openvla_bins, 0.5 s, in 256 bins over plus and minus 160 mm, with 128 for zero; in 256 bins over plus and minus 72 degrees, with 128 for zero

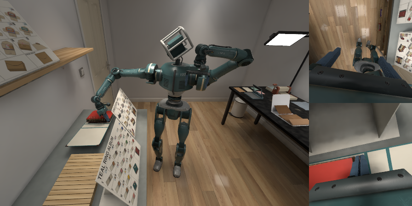R -409 148 1224, 38 86 35, 6 35 -93, 3. L 263 -116 881, -2 87 50, -96 -16 24, 110. Base. Camera 1649, 2 -87 -50

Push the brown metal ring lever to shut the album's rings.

129 128 127 128 128 128 2 128 128 128 128 128 128 255 128 128 128
